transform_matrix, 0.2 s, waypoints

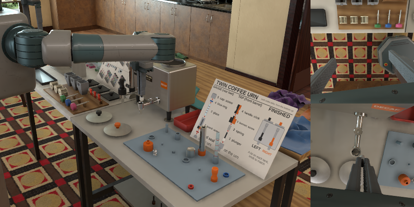R 615 -163 182, 0 0 -100, -14 -99 0, 7. L 420 473 431, 0 0 -100, 0 -100 0, 128. Base. Camera -402 -1267 790, 65 64 -41, 71 -71 1
right matrix: 0.990 -0.139 -0.002 0.615 -0.139 -0.990 0.000 -0.163 -0.002 0.000 -1.000 0.182; gripper: 0.007
left matrix: 1.000 0.001 -0.002 0.420 0.001 -1.000 0.000 0.473 -0.002 0.000 -1.000 0.431; gripper: 0.128
base: 0.000 0.000 0.000

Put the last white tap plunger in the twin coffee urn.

right matrix: 0.988 -0.152 0.000 0.624 -0.152 -0.988 0.000 -0.142 0.000 0.000 -1.000 0.177; gripper: 0.000
left matrix: 1.000 0.001 -0.001 0.420 0.001 -1.000 0.000 0.472 -0.001 0.000 -1.000 0.431
base: 0.000 0.001 0.000
